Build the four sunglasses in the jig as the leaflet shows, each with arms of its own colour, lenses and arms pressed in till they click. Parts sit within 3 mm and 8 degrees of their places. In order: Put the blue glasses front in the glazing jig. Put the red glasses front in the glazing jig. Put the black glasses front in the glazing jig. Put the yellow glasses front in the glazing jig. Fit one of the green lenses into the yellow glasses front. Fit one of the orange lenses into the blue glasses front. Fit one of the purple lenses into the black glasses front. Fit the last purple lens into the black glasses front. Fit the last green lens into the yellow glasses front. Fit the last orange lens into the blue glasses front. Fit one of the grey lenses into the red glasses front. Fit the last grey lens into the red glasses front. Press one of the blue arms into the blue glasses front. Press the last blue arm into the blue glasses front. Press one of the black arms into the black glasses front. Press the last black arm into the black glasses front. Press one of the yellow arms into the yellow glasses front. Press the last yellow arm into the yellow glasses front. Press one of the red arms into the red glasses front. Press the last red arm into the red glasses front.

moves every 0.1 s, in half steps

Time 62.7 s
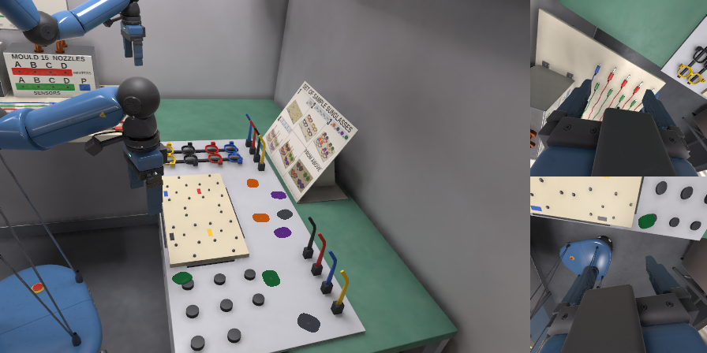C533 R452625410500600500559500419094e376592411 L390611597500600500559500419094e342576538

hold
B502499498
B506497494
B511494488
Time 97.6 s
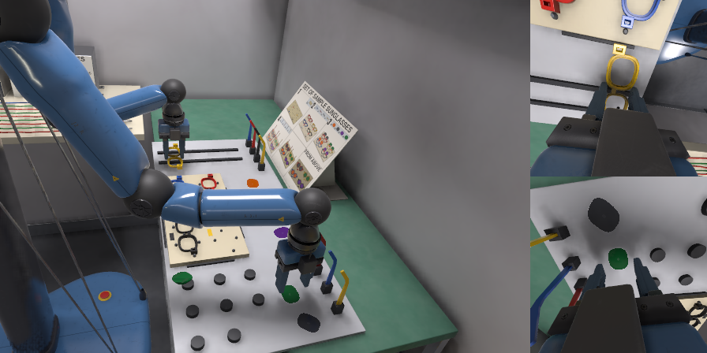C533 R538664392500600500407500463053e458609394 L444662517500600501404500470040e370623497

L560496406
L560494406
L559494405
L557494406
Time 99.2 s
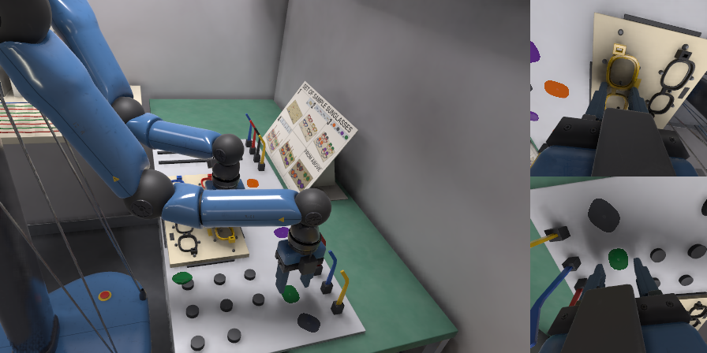C533 R538664392500600501407500463053e458609394 L493664439500600500405500470040e422608476

hold
hold
hold
hold
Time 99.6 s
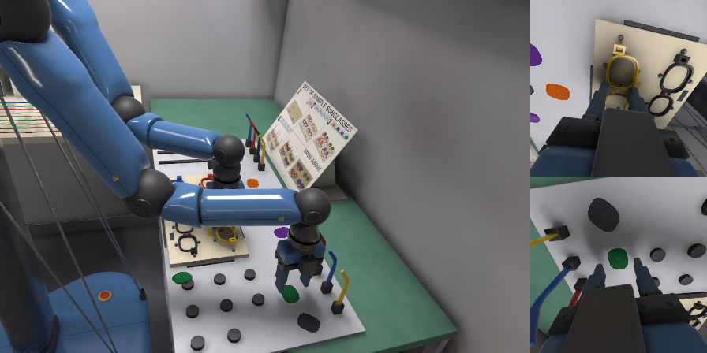C533 R538664392500600501407500463053e458609394 L493664439500600500405500470040e422608475

R500520500 L501510499
R500540500 L501520499
R499542501 L501520499
R500532500 L501516499
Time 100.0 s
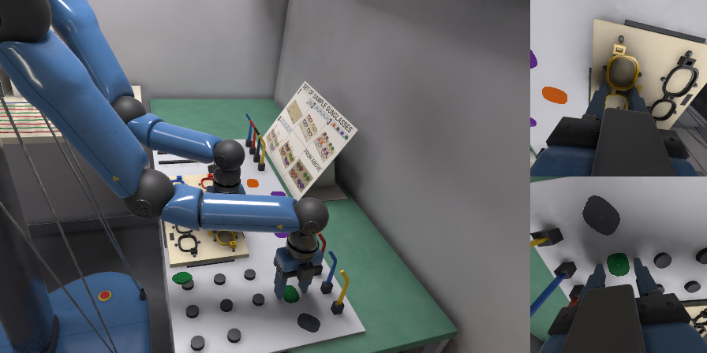C533 R538671392500600501407500463053e458609394 L494667438500600500405500470040e422607475

R500518500
L499504501
hold
R500506500500500500460
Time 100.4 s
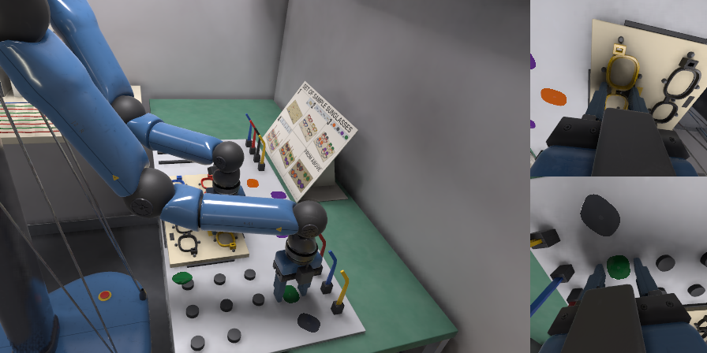C533 R538672392500600500407500463053e459609394 L494668438501600500405501470040e422607475

R500506500500500500460
R500506500500500500460
R497506500500500500460
R499506501500500500490
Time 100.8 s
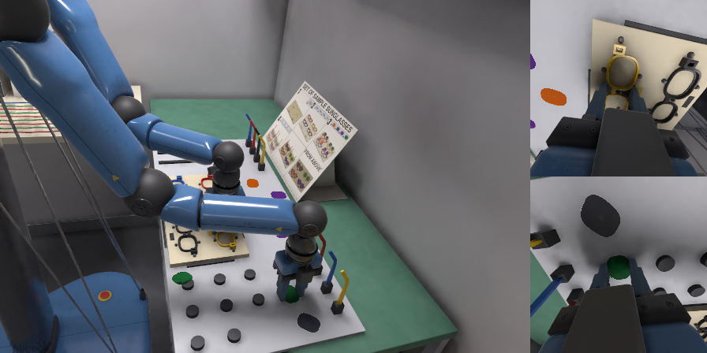C533 R538672392500600500407500463038e458609394 L494668438501600500405501470040e422607475

R499506501500500500490
R499506501500500500490
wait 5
L501502501499500501518
hold
hold
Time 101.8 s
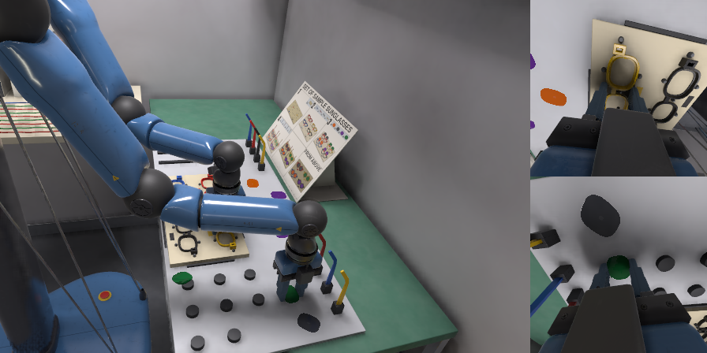C533 R538672392500600500407500463038e458609394 L494668438500600499405500470040e423607475

hold
hold
L500500500
R499496501 L501490501
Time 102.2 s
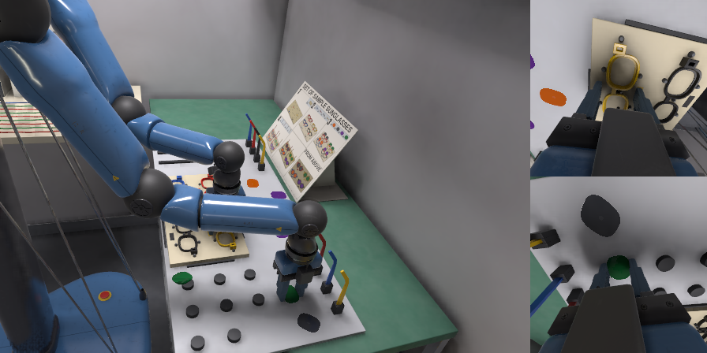C533 R538672392500600500407500463038e458609394 L494669439500600499405500470058e422608475

R499476501 L501468504
R494458508 L506462519
R479458522 L512476546501502501500
R463472540 L518490573501504501497
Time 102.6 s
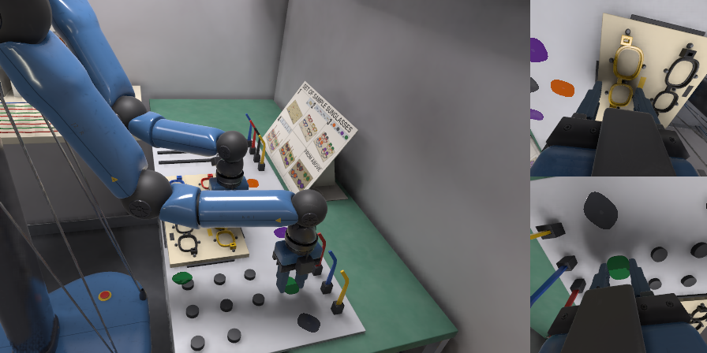C533 R537666394500600500407500463038e456610395 L495663442500600499405500470058e423608477

R451488559500502500500 L525498592
R441498571 L527502600500502500500
R435502574500502503500 L527504603501504499500
R435502574 L529502602501504499500
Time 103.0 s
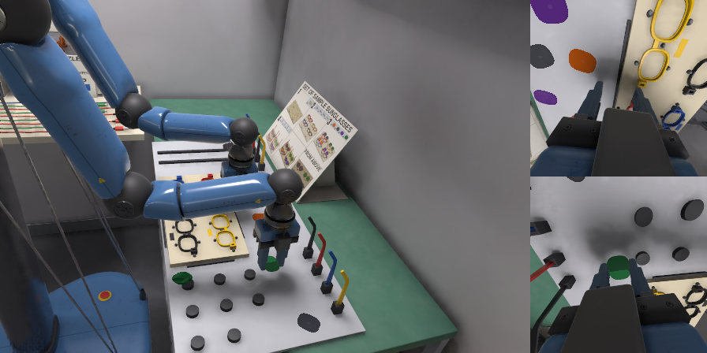C533 R524664409500600499407500464038e445616400 L501663465500600499404500473055e424609486

R433502575500502500500 L529502602500504500500
R433502575500504500500 L529502602
R435500574 L529502602501504499500
R436500575501502501500 L529502599
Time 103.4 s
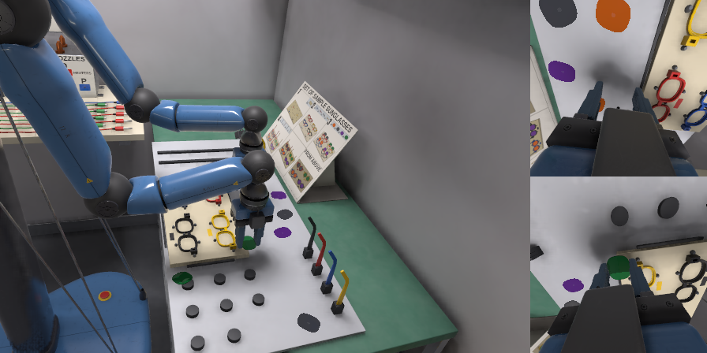C533 R511664423500600499406500466038e434619403 L507663484500600499403499475055e428607494

R436502575501502501500 L526502590501502499500
R438502571 L521500573
R444500566500502500500 L515500552500502500500
R456500552 L507500529
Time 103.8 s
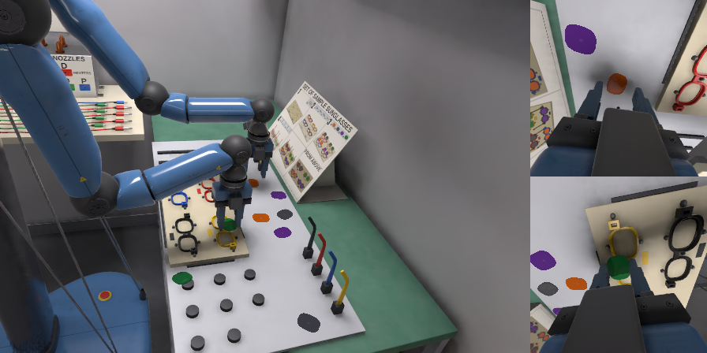C533 R496664441500600499405500468038e427621405 L512664504500600499403500477055e433604501

R470500536503502500500
R482502519
R493500507 L500500500
hold
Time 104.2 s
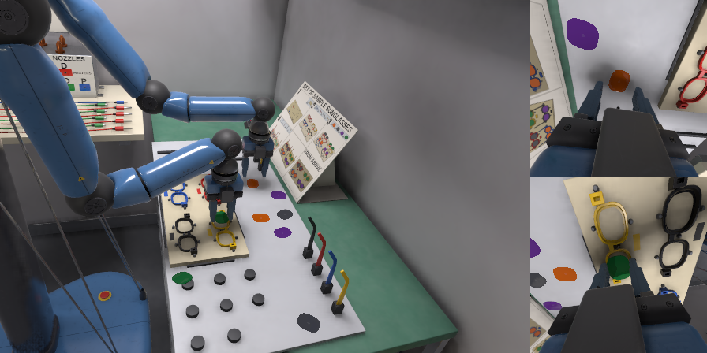C533 R491664447500600500405500469038e425621405 L513664505500600499403500477055e433604501

R500500500
hold
hold
L499518496501496499500
L497538494501492499500
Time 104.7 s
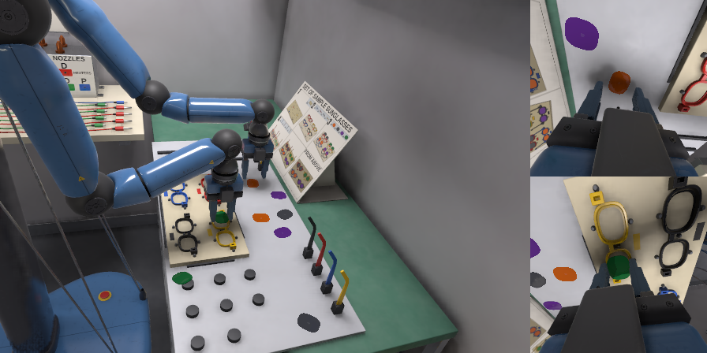C533 R491664447500600500405500469038e425621405 L513667504500600500403500475055e433604501

R499510499 L497542497500494500500
R499518499 L500532500
R499514499 L500516500500498500500
L500504500
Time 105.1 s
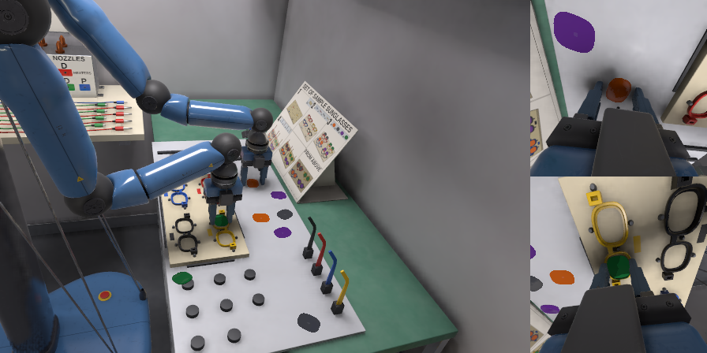C533 R491667446500600500405500469038e424621405 L513672504500600500404500473055e433604501

hold
R500502500499500501510 L500502500500500500460
R500502500499500501509 L500502500500500500460
L500502500500500500460
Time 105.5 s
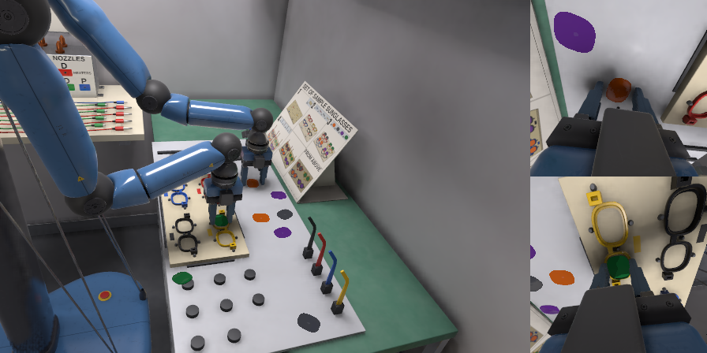C533 R491667446500600499405500469038e425621405 L513672504500600500404500473054e433603501

hold
L501502499500502500460
L500502500
L500502500500500500500
R501498501
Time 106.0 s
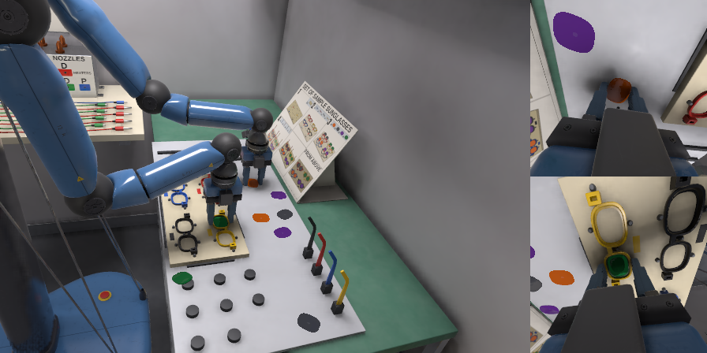C533 R491667446500600499405500469047e425621405 L513672504500600500404500473039e433604501

R501494501501500499500
hold
hold
R500500500500500500466
hold
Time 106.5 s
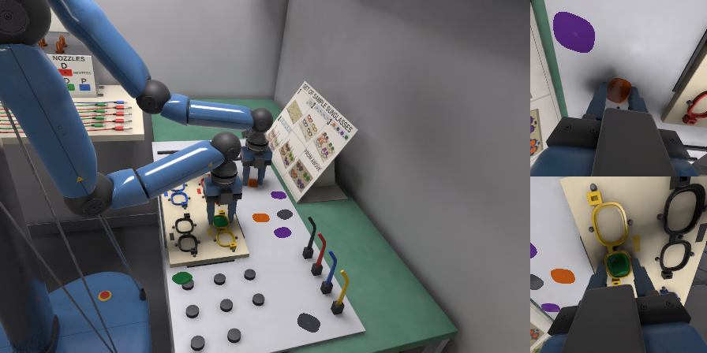C533 R491666446500600500405500469047e424621404 L513672504500600500404500473039e433604501

hold
hold
hold
hold
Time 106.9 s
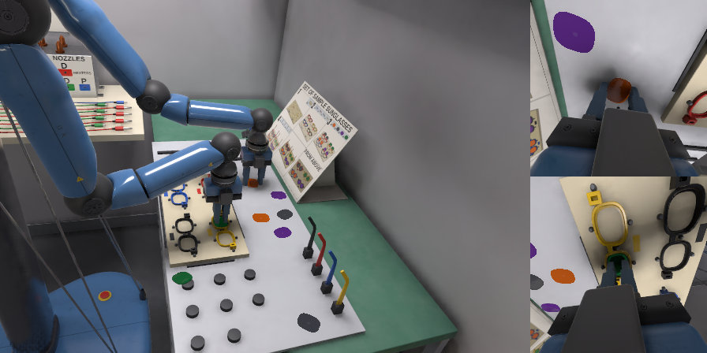C533 R491666446500600500405500469013e424621404 L513672504500600500404500473039e433604501

hold
R500506500
R500514500
R500516500
R500518500
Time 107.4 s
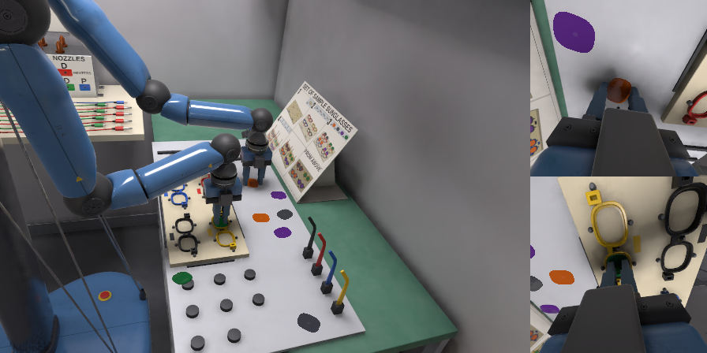C533 R491667446501600500405501469013e424621404 L512672504500600500404500473039e433603501

R500522500
R500524500
hold
hold
hold
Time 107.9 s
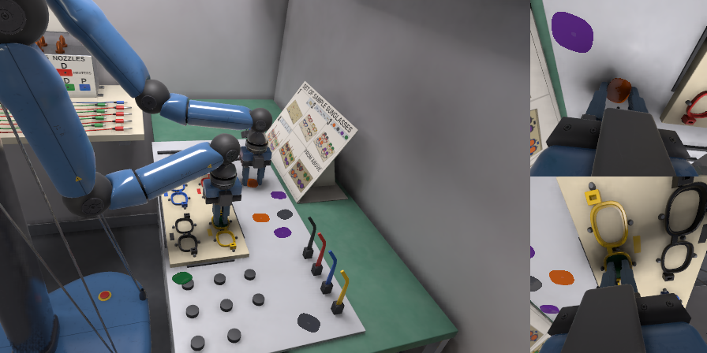C533 R491668446501600500405501469013e424621404 L512672504500600500404500473039e433603501

hold
L507504502
hold
L507504502
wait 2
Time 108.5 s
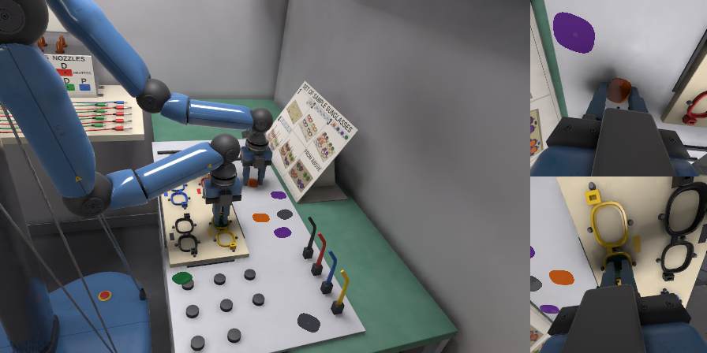C533 R491668446501600500405501469013e424621404 L513672504500600500404500473039e434603501

R500502500 L504482502
R503482500500496503500 L500462500
R516472499500484500500 L482460487500498500500
R528474498500468500540 L457470472500494500500
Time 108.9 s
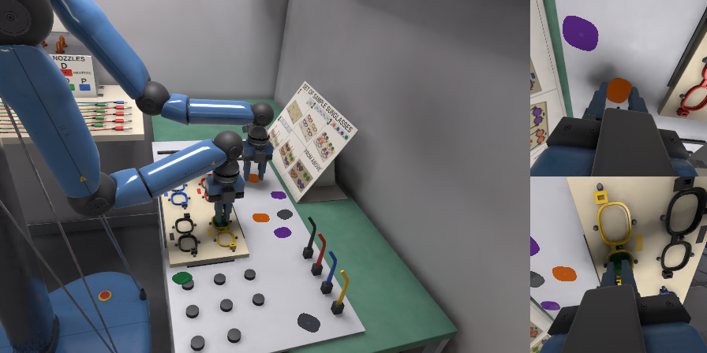C533 R493665447500600500407500464013e426621405 L512666504500600500404500473039e431605500

R537486499500454500540 L432484456500492500500
R547494500500444500540 L418496447500490500500
R552500501500440500538 L414502443499488501500
R555502501500440500500 L413504442500488503500
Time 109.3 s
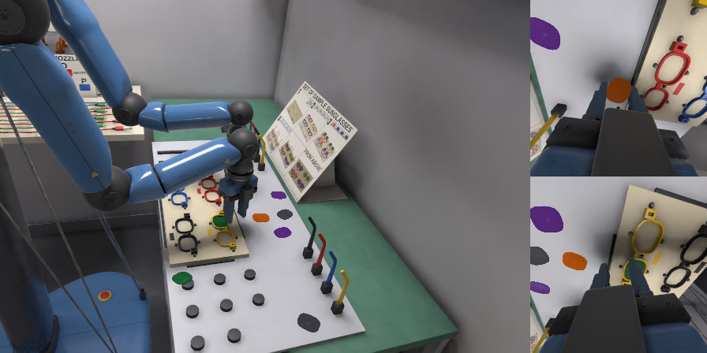C533 R502663446500600500429500430044e434619409 L495664493501600500406501465039e415614496

R554502499500440500500 L413504442500488503500
R552500501501440499500 L412502443499488501500
R551500499501442499500 L410502441499490501500
R550500500499442499500 L412502443500490500500
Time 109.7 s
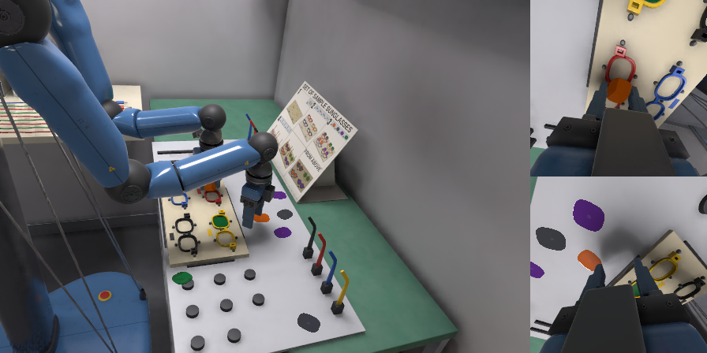C533 R513663446500600500461500408054e443615412 L479664482500600500409500458039e399620494

R552500501499440499500 L417502446499490501500
R552500501500440500500 L428502452499490501500
R552502501500440500500 L448502464499492501500
R552502501500440500500 L465502477
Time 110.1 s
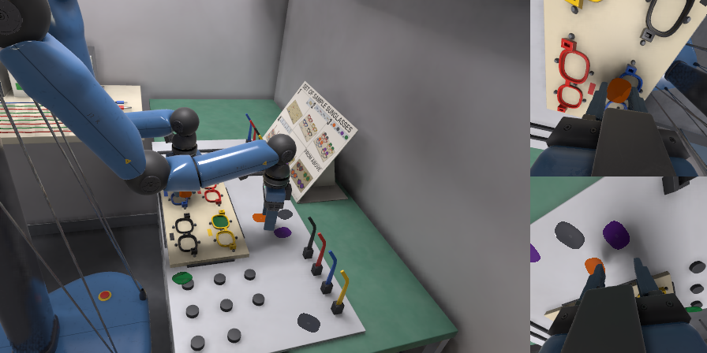C533 R526664446500600500512500401054e453610414 L461664470501600500413500451039e386622495

R548500499501446499500 L483502488499498501500
R543500499501452499500
R530500500500464500500 L499500499
R520498501499476499500
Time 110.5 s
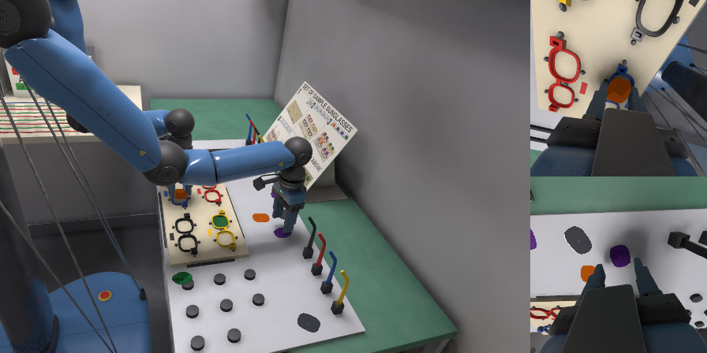C533 R535664446499600500546500411054e461604416 L459665469500600499413500450039e385622495

R510498499
R503500500
R500500500500500500500
hold
hold
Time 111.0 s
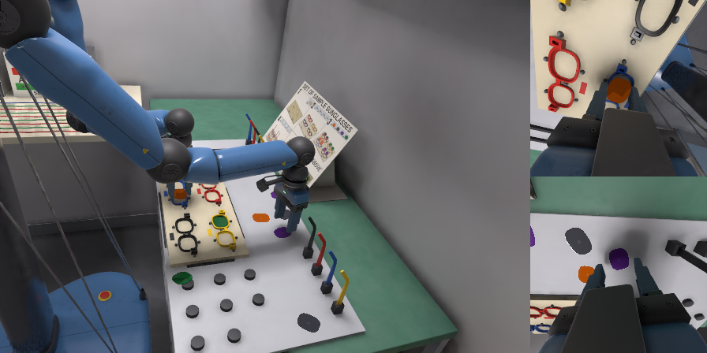C533 R536664446500600499551500414054e462603417 L458665469500600499413500450039e385622496

hold
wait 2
L496498498
hold
hold
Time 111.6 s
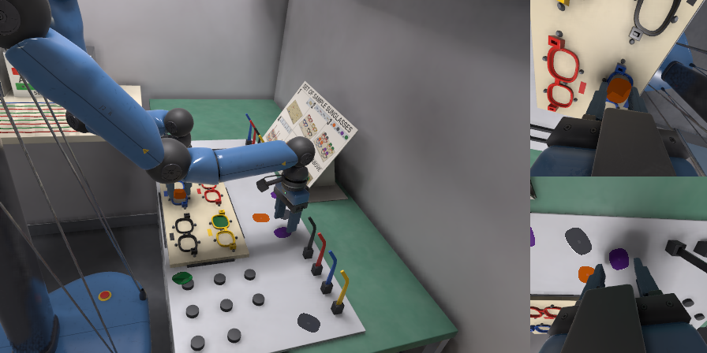C533 R536664446500600499551500414054e462603417 L458664468500600499413500450039e385623496

R500504500 L500498500
R499520499500496500500
R499536496500494500500 L500500500
R499540496 L499510499501498499500
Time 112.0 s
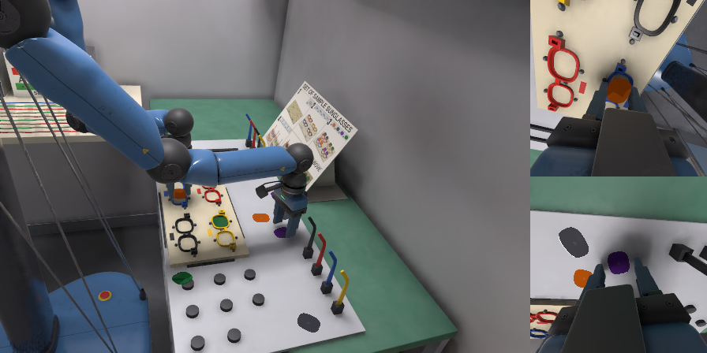C533 R536669446500600499553500415054e462603417 L458664468500600499413500450039e385623496

R499532499 L497518497
R500518500 L497514497
hold
hold
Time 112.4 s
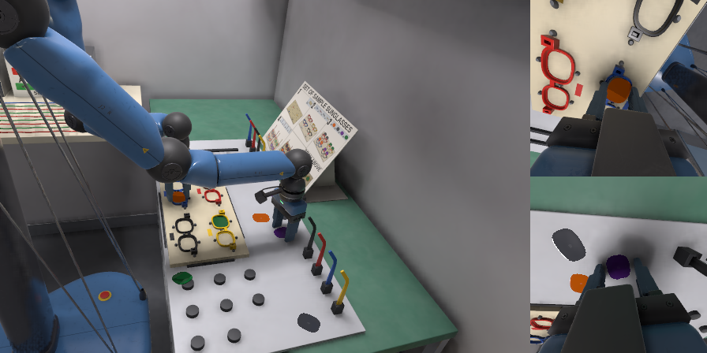C533 R536672446500600500553500415053e463603417 L457667468501600500414501450039e384623496

R500504500500500500460 L503500500501500501510
R500504500500500500460 L503500500501500501509
R500504500500500500460
R500504500500500500460
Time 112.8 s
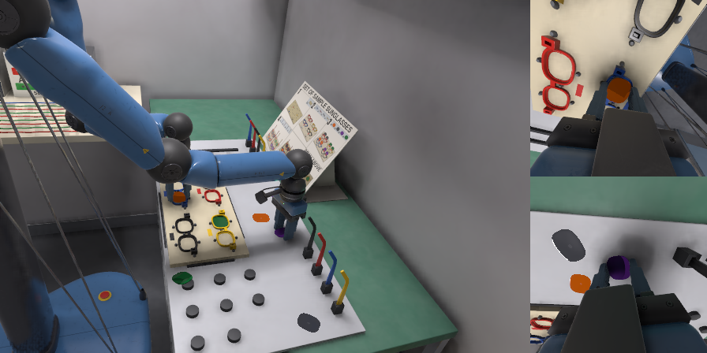C533 R536672446500600500553500415038e463603416 L458667468500600501414500450045e384623496

R499504501500500500490
R499504501500500500490
R499504501500500500490
L500496500
L500494500499500501460
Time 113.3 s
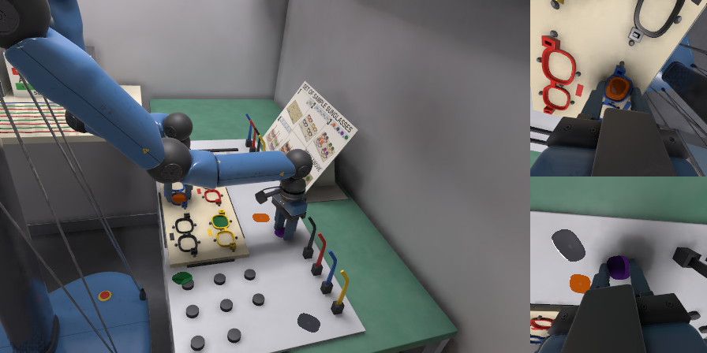C533 R536672446500600500553500415037e463603416 L458667468500600501414500450048e384623496

L501496499497500500460
L503498500499500499466
hold
L500500500
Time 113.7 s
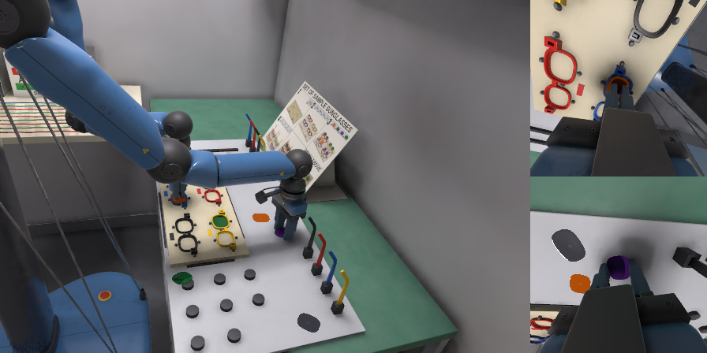C533 R536672446500600500553500415037e463603416 L458666468500600500414500450007e384623496

hold
hold
L500506500
L500514500
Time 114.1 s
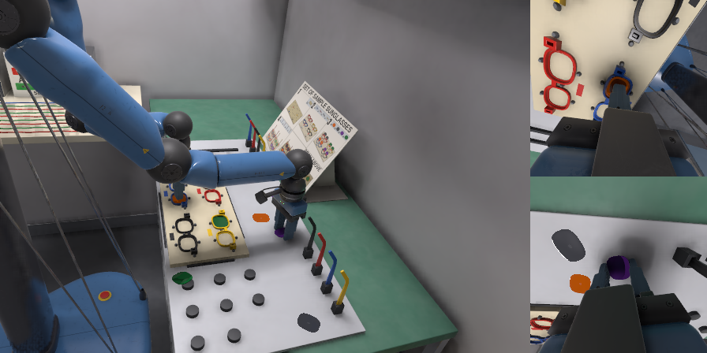C533 R536672446500600500553500415037e463603416 L458666468500600500414500450000e384623496

L500516500
L500514500
L501520501
L501522501
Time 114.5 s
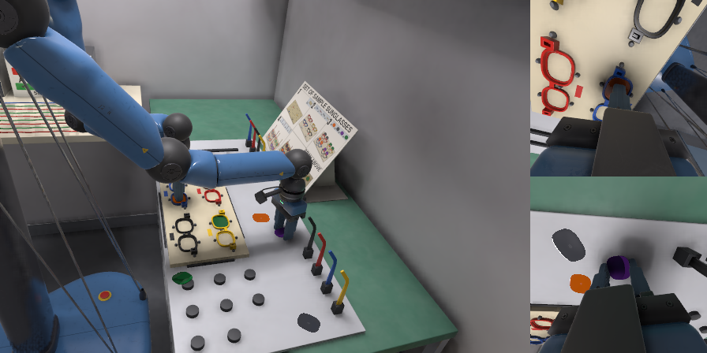C533 R536672446500600500553500415037e463603416 L458668468501600500414500450000e384622496

L500522503
hold
hold
R501482501 L500498503
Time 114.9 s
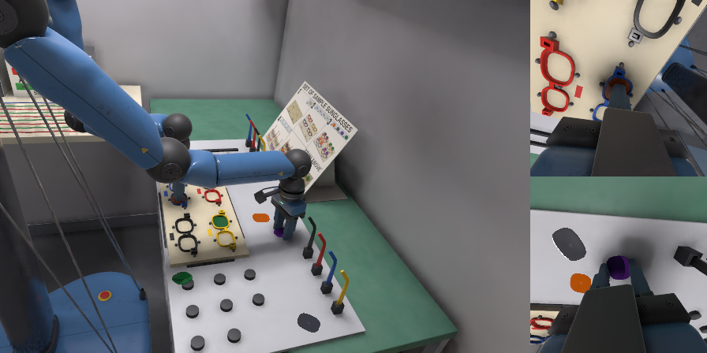C533 R536672446500600500553500415037e463603416 L458667468501600500414500450000e384622496

R497460500500498500500 L506478503501498501500
R478456491500486500500 L527470508499488499500
R450468481500472500500 L549476515494478497540
R423484473500456500500 L574488521493468495540
